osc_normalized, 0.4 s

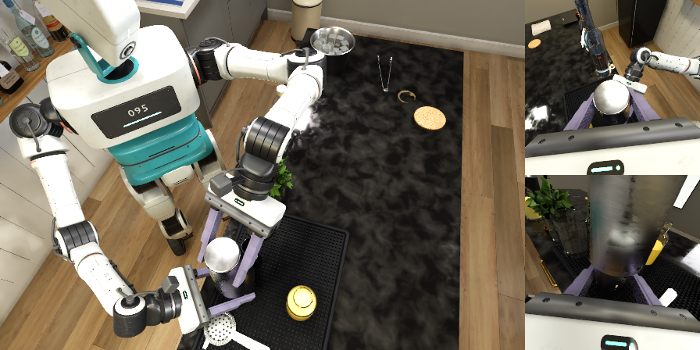R 591 59 51, 4 86 -50, 100 -5 0, 74. L 597 36 251, 33 -58 -75, -86 -51 1, 71. Camera 777 64 834, -47 19 -86, 45 89 -5

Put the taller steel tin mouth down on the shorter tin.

[0.000, 0.000, 0.000, 0.000, 0.000, 0.000, 0.12, 0.002, 0.001, -0.095, 0.000, 0.000, 0.000, 0.17]
